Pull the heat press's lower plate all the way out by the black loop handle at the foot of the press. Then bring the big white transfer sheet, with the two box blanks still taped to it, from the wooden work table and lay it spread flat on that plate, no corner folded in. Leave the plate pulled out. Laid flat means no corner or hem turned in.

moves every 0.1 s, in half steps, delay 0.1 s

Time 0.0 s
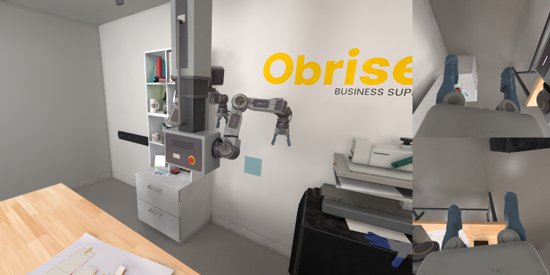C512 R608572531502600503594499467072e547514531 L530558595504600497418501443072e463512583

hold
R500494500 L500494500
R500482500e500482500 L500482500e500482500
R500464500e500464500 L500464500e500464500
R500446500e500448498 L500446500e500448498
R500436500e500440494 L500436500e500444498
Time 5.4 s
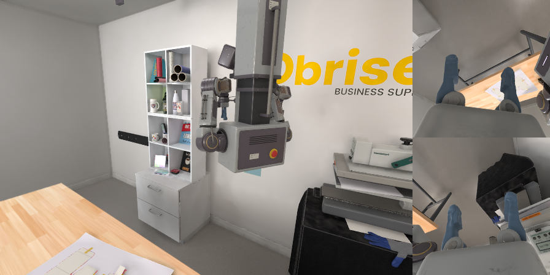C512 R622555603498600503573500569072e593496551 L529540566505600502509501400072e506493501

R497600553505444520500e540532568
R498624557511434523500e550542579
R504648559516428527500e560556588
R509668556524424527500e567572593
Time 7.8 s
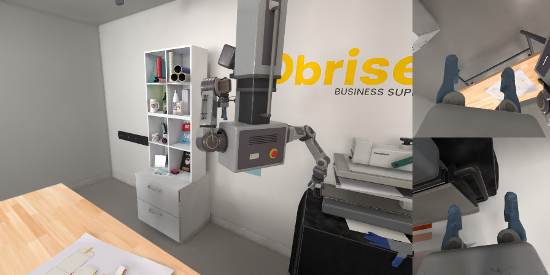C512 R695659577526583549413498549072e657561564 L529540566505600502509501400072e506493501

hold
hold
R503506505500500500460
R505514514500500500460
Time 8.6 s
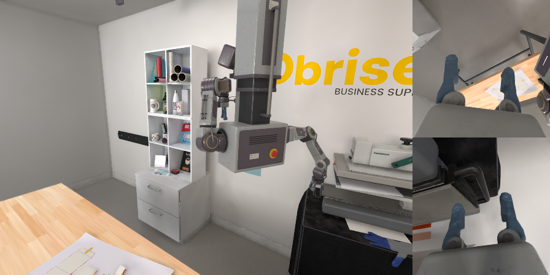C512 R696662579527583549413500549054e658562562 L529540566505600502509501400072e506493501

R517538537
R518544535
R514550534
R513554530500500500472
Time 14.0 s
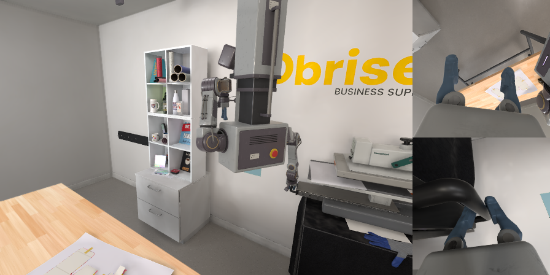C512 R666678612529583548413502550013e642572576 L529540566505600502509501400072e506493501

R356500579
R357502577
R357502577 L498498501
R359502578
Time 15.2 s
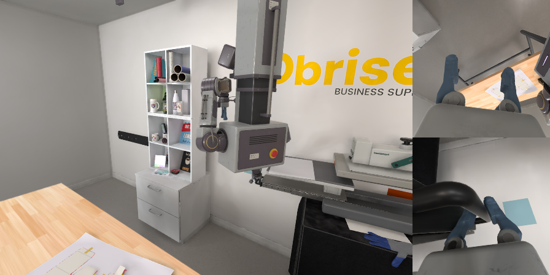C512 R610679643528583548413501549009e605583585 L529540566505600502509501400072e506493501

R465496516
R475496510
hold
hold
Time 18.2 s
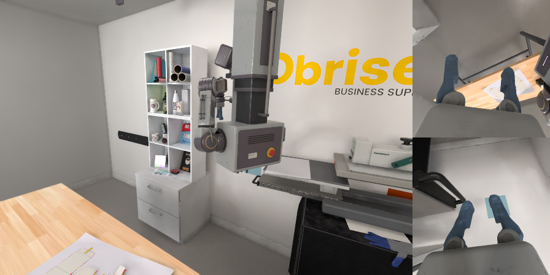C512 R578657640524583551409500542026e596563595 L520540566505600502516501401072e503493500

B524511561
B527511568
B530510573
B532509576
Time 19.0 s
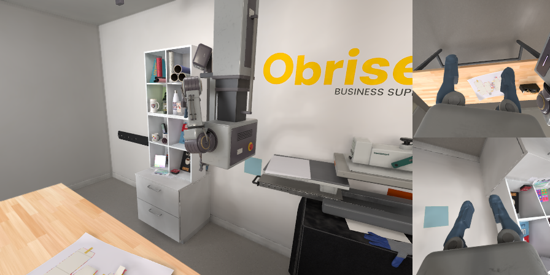C512 R500656653502583556400500503026e531563618 L475540562504600504553501415072e484493494

B530506569
B527505562
B523504554
B519504545
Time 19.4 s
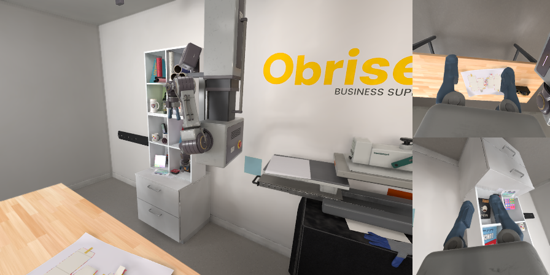C512 R454656647489583555402501480026e497563621 L452540553503600505571501430072e477493489

B515503535
B511502525
B506501513
B502499506
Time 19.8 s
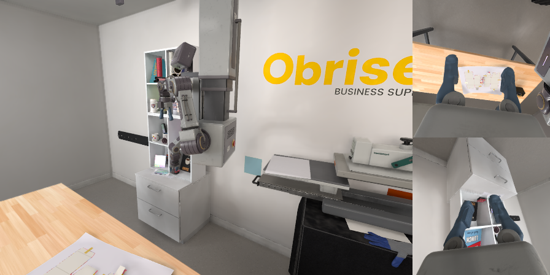C512 R436656641484583554404501471026e478563619 L442540548502600505578501437072e473493486

B503497510
B507494521
B512492533
B516489544
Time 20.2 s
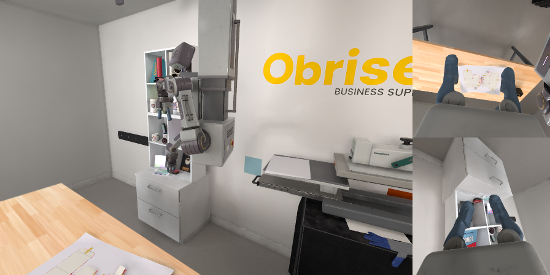C512 R432657640482583553405500468026e473563620 L441540547502600505580501440072e473493487

B520487554
B523485562
B525483568
B526482573
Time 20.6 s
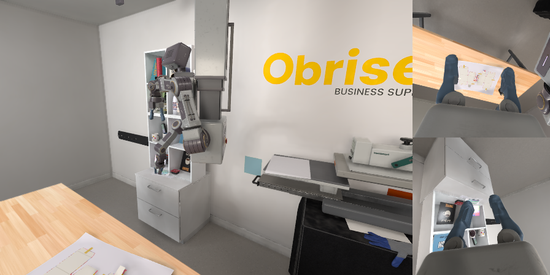C512 R403657632473583549413500451026e452563620 L429540542501600505589501455072e472493488

B528482576
B529482578
B529482579
B528482577
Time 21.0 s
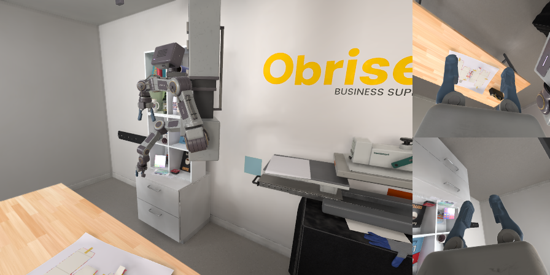C512 R371656615462583542426500432026e421563614 L417540533500600505597501477072e471493490

B527482573
B525483568
B522485561
B519487553
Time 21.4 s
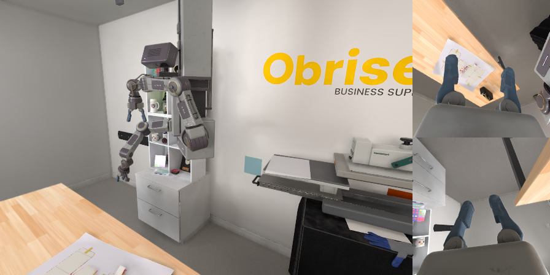C512 R347656595455583534441501420026e393563602 L408540523499600505600501496072e469493492

B515490544
B512492533
B508494522
B504497511
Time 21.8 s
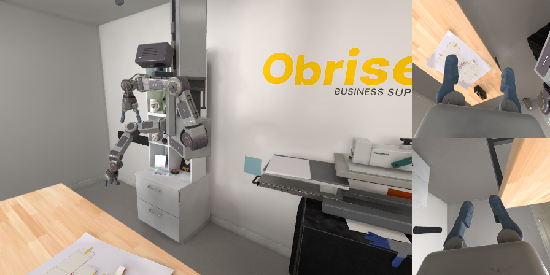C512 R332657577450583527453501412026e378563591 L403540515498600505599501510072e468493493

B501498507
B500495512
B501489523
B502484536
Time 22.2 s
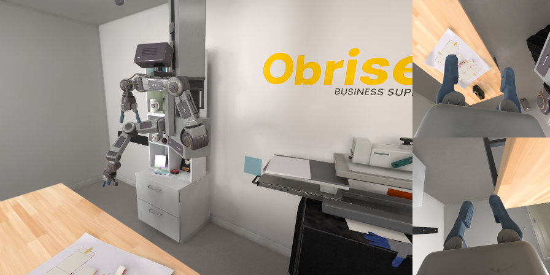C512 R331657574450583526455500411026e375563589 L403540514498600505599501513072e468493494

B504479547
B505475556
B505471564
B506469570
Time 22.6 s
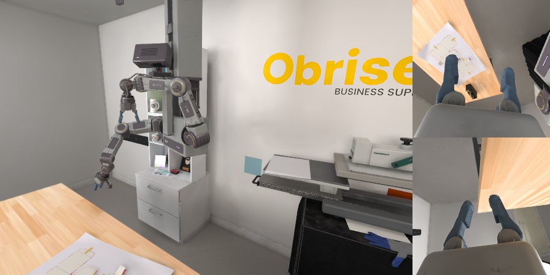C512 R321657559446583517470500405026e365563582 L402540511497600504596501528072e470493500

B506467575
B507466578
B507465579
B507465578
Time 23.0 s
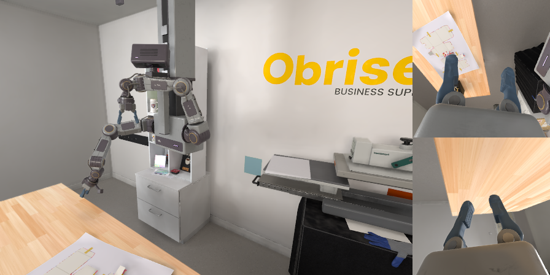C512 R313657536444583505492501400026e350563568 L402540507496600504587501549072e471493511

B506467575
B506469571
B506471565
B505474557
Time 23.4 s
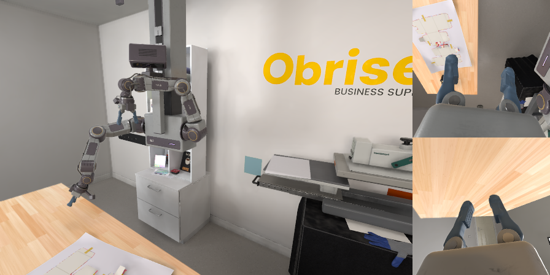C512 R310657511444583492514501401026e339563551 L403540503496600503574501567072e469493523

B504479548
B503484538
B502488527
B500493516
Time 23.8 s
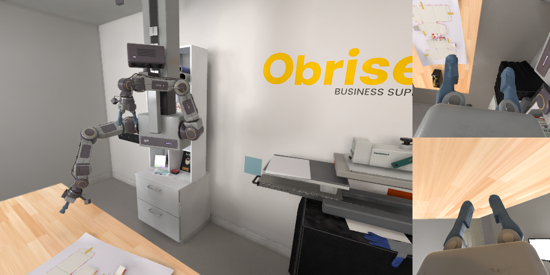C512 R310657497446583485527501404026e334563538 L404540501495600502565501576072e466493530

hold
hold
hold
hold
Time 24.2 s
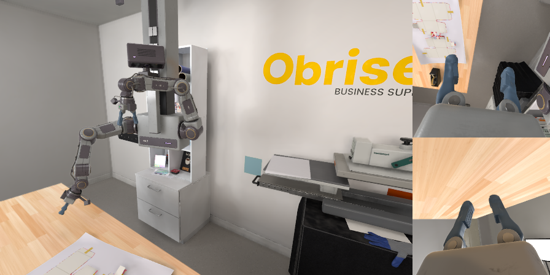C512 R311657494446583484529500404026e333563535 L405540501495600502563501578072e466493531

hold
R502502500498500500500 L504512499498500501500
R506504500495500497500 L507526498495500503496
R512508501489500493500 L515550498492500506500
R516510500486500490500 L522574495487500509493
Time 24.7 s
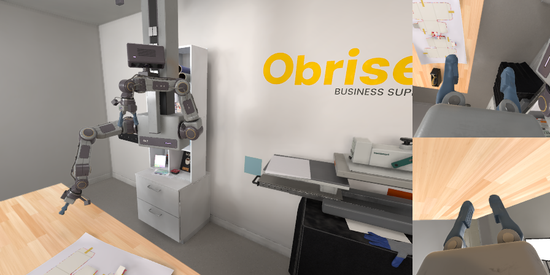C512 R311657494447583483529499404026e333563536 L405542500495600501563503578072e467493531

R523512500481500487500 L529598493484500514500
R527514499477500484500 L535616492480500515495e559506445
R529518499474502481500 L537628493479500517500e557518424
R529518499474502481500 L539632491477500517496e547532411
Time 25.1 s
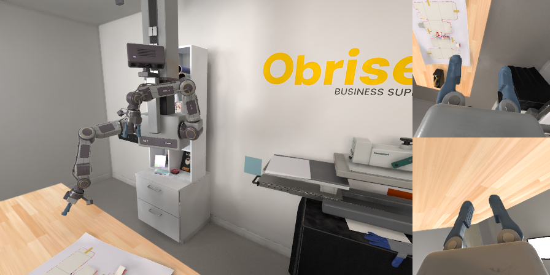C512 R315659494452584474529487405026e330563539 L409558499488599492562514577061e474493526

R529518501474500481500 L540632489475500518500e535534418
R531518502474500481500 L542632490475502518496
R531516500472500480500 L540632489475502518500
R531518500472500480500 L539632491477500519496
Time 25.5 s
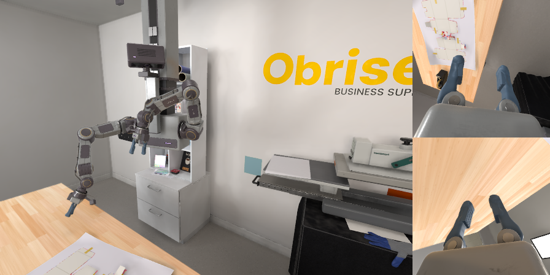C512 R320662494461584462526471408026e326564543 L416579497478596480560529574054e480497513

R529516499472500480500 L539632491477500519500
R529516501474500481500 L539628493477500517496
R523512500479500486500 L532602496482500514500
R516510500484500490500 L523572498487500509500
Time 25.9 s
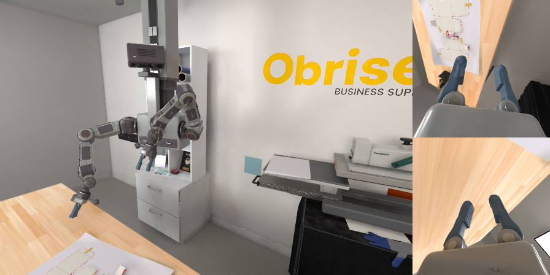C512 R324664494469581450522455413026e324566547 L422600496470590468557544570046e476503505

R513506499489500493500 L517548498490500506500e474540464
R508506500493500494500 L510538501493502504500e490556450
R508504500493500494500 L504538509495504505500e516618403
R508504500493500496500 L506534501495502505500e546690376
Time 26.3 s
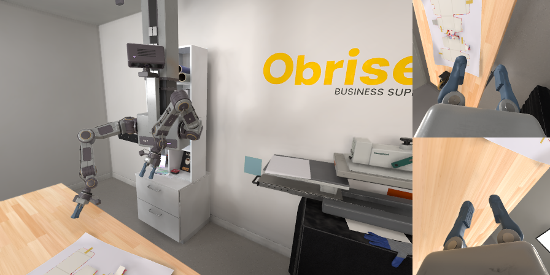C512 R326666494472579446520449416026e323568549 L424608496466587464555550567046e470510499

R506504500493500496500 L510532492495498505500e553706390
R508504500493500496500 L516534486492496506497e543688426
R513508499488500491500 L525560484487496509500e521650460
R518512501483500487500 L530588489482498512493e505614479
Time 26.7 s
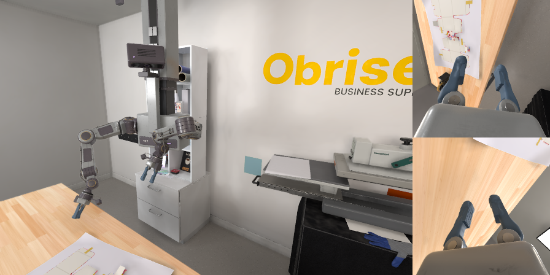C512 R328666494474578443519446418026e323569550 L425614496463585462554553566044e477537482

R520512501483500487500 L529592493482498512500e500584492
R518510501484500490500 L526578494485500511500e505554497
R515506500488500491500 L522560495488500507500e517540498
R512506501489500493500 L517552496490500506500e537536499
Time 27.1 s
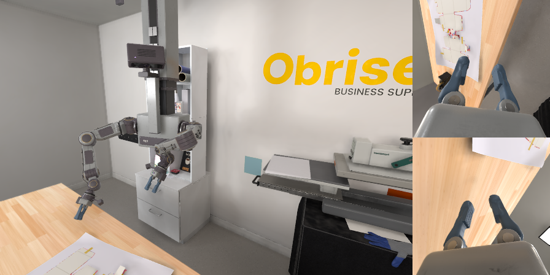C512 R331668494479574436515438423026e323572551 L429627495458579455550561561039e478553479

R510504501489500493500 L514550502492500506500e539514500
R510506501489500493500 L514550503492500506497e506480500
R510506501489500493500 L514548502492500506500e432438507
R510504501489500493500 L516544494490498506500e358428524
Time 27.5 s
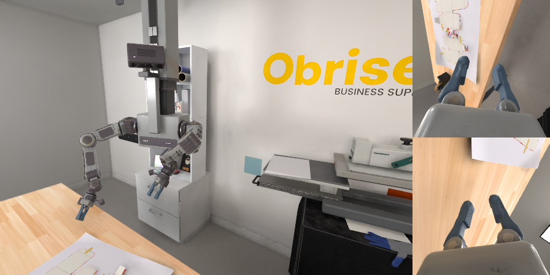C512 R332669494481571432512433427026e324574552 L432636495456576452548565558039e482556479

R510504501491500494500 L521540483488498505500e313448547
R510504501491500494500 L520538478488498505500e311480570
R510506501491500494500 L518540480488500507496e335518574
R515508500486500490500 L520558485487500509500
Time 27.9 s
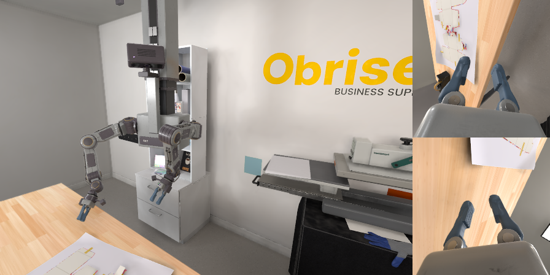C512 R334669494484568429510429430026e324576552 L435643494454572448546570555035e458548484

R520512501481500487500 L525586490484500513496
R526514503477500484500 L531610493482500516500e453646554
R531514502475500483500 L534624496479500517496
R529514501475500483500 L535622499479500517500
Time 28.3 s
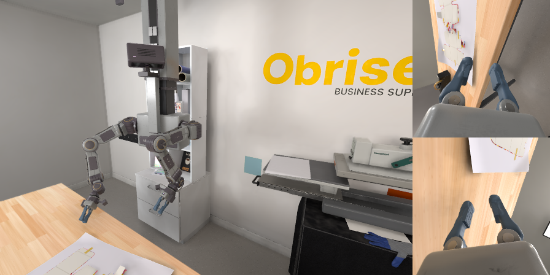C512 R336671494487563423505423436026e326581553 L438654492450565443542576550028e440562496

R527514501477500484500 L537614499480500515500
R522512502481500487500 L533594500484500513500
R516508500484500490500 L527572501490498508500
L520548501493498504500
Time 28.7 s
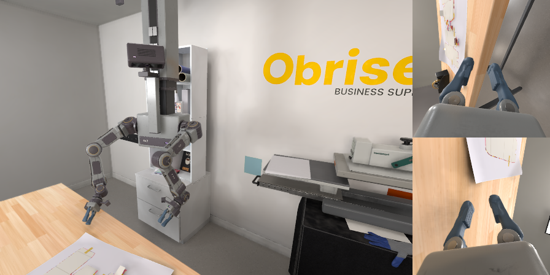C512 R341673494493553416498415447026e330588554 L443673491444552436534585539025e445585502

hold
hold
hold
hold
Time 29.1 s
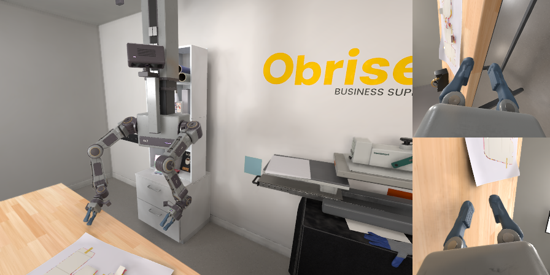C512 R342674494494550414496414450026e331591555 L445677491443550434532587538025e448592504

hold
R501508494
R505514489
R507524479 L500500500
R511530472
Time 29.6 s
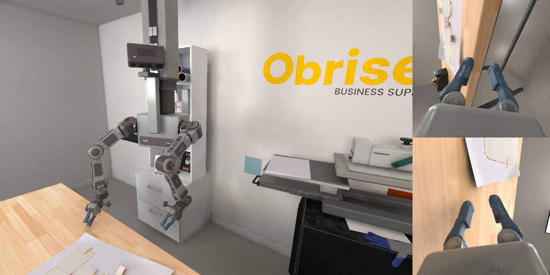C512 R342675493494550414496413450026e332592554 L445677491444550434533587538025e449592504

R511528464
R513520456
R514512452
R515504450
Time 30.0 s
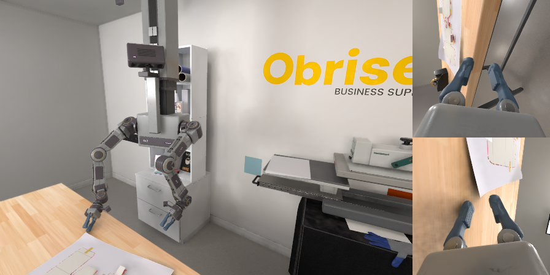C512 R344679487494550414497413450026e337596552 L445677491444550434533587538025e449592504

R515502450
R515500450
R513500456
R511500464
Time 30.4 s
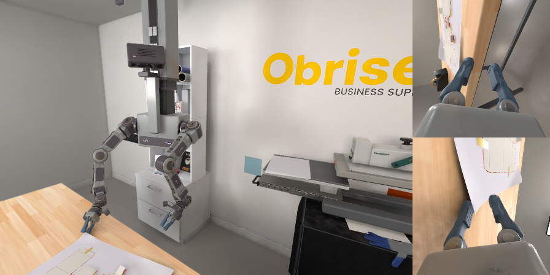C512 R346679481494550414497414450025e340597549 L445677491444550434533587538025e449592504

R508500477
hold
hold
hold
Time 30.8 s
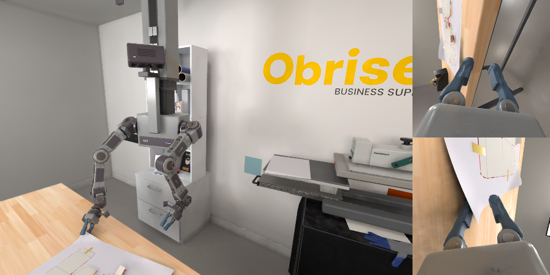C512 R347679476494551414497414450026e343597547 L445677491444550434533587538025e449592504

hold
R500500500498500500474
hold
hold
hold
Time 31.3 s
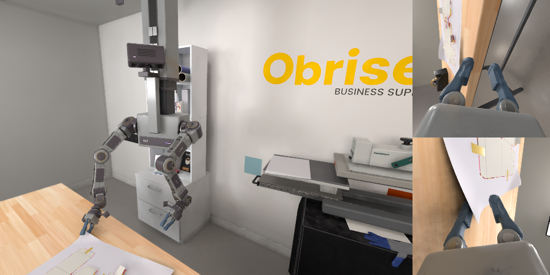C512 R347679476494550414496413450026e343597547 L445677491444550434533587538025e449592504

hold
hold
hold
hold
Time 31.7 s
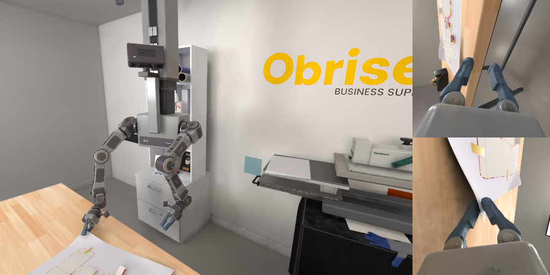C512 R347679476494550413496413450001e343598547 L445677491444550434533587538025e449592504

hold
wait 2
R496500507
R491500518
R482498539
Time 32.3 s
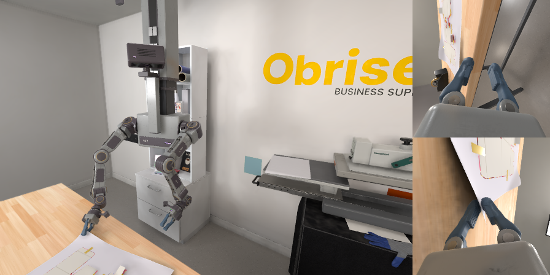C512 R347679476494550413496413450001e343597547 L445677491444550434533587538025e449592504

R475496558
R466494578500502500500
R460494593
R456494600
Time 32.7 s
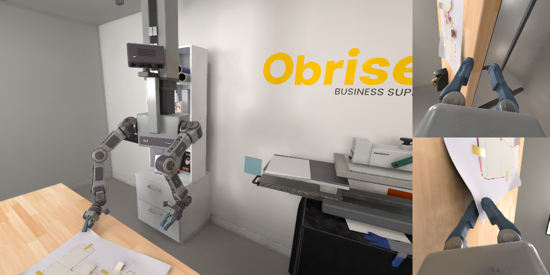C512 R344679484494550414496413450001e338596550 L445677491444550434533587538025e449592504

R453494604
R454494606500502500500
R454494608
R454494608
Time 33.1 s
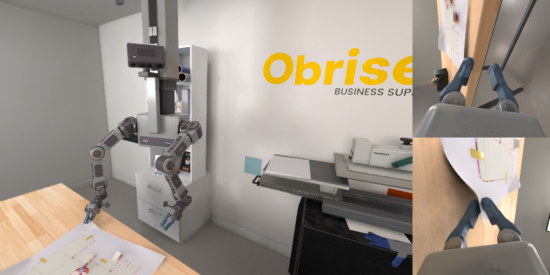C512 R337678500493550414496414450001e332594557 L445677491444550434533587538025e449592504

R454494606
R457494596
R463496588
R470496569
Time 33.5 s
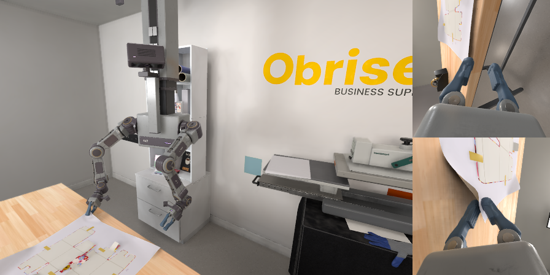C512 R330677516492550414495414450001e328593566 L445677491444550434533587538025e448592504

R479496548498502500500
R489498528
L500500500
R497500505
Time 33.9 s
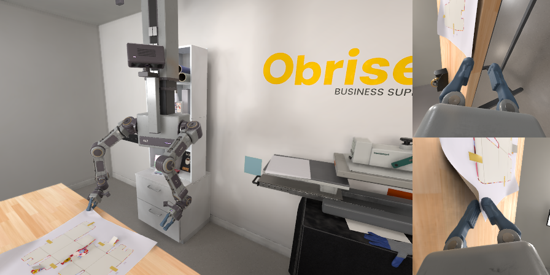C512 R326676525492550414495413450001e327594570 L445677491444550434533587538025e449592504

hold
hold
hold
R500500502 L498500500
R496500507500502500500 L492504498500502500500
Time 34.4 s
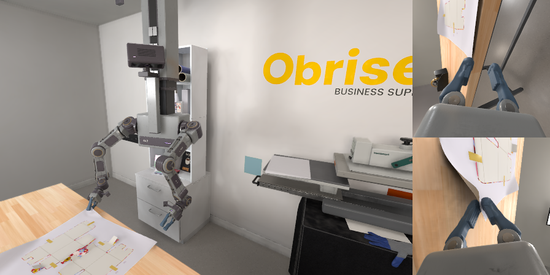C512 R326676526492550414495413450001e327594571 L445677491444550434533587538025e449592504

R494502517 L483508494500504500500
R489502528500506500500 L469514490500506500500
R484504537500508500500 L458520487500508500500
R481504541500510500500 L451522483500508500500
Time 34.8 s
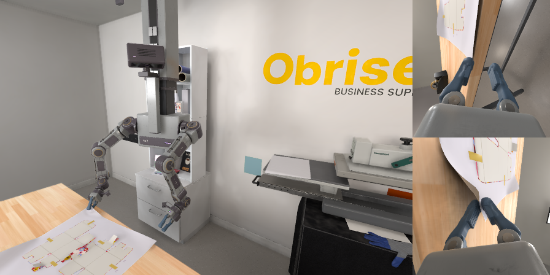C512 R325676529490550414494413451001e327594572 L442679490442550435533587537025e448592504

R481504541500508500500 L449520481500508500500
R486502531500506500500 L455516474
R491502520 L463510468500504500500
R495500511 L468504463
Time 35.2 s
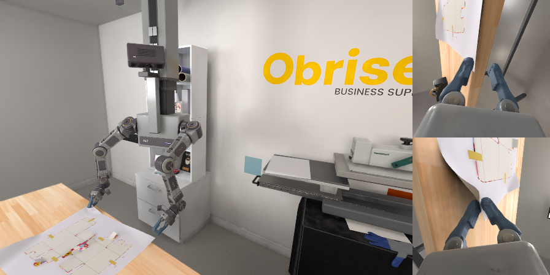C512 R322677535487550414492413451001e327595575 L435682487440550437535587536025e447593505

R499500504500502502500 L473500460
R500500502 L477496461
L482490466
L487482472
